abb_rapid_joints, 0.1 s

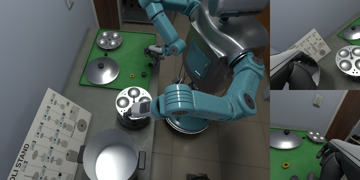R joints 125 6 -116 126 -90 103 16, 400 -115 132, 37 -2 -93, 22 -97 11, 27, tips 16 18 106, 16 76 107, 7 43 74. L joints 120 37 -74 50 95 -94 -7, 603 301 369, -14 -3 -99, -88 45 11, 96, tips 15 12 123, 21 -106 124, 4 -106 125. Torso joints 282. Base. Camera 717 536 989, -17 -49 -86, -93 36 -2
T_ROB_R: MoveAbsJ [124.8,5.6,-115.9,125.8,-90.4,103.4,16.2], vmax, fine, tool0;
T_ROB_R: g_MoveTo 26.6;
T_ROB_R: Set_thumb [16.3,17.9,106.3];
T_ROB_R: Set_index [16.2,75.8,107.2];
T_ROB_R: Set_middle [6.7,43.2,73.6];
T_ROB_L: MoveAbsJ [119.8,36.7,-73.9,50.2,95.4,-93.6,-7.3], vmax, fine, tool0;
T_ROB_L: g_MoveTo 96.0;
T_ROB_L: Set_thumb [15.2,12.0,123.1];
T_ROB_L: Set_index [21.2,-105.6,124.3];
T_ROB_L: Set_middle [4.1,-106.2,125.3];
Set_torso [281.8];
Set_base [0.0,0.0,0.0];

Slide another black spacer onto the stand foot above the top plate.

T_ROB_R: MoveAbsJ [123.6,8.6,-118.8,131.3,-85.6,103.8,24.3], vmax, fine, tool0;
T_ROB_R: g_MoveTo 27.0;
T_ROB_R: Set_thumb [16.2,17.3,106.1];
T_ROB_R: Set_middle [6.7,43.2,73.7];
Set_base [0.0,-0.1,0.0];
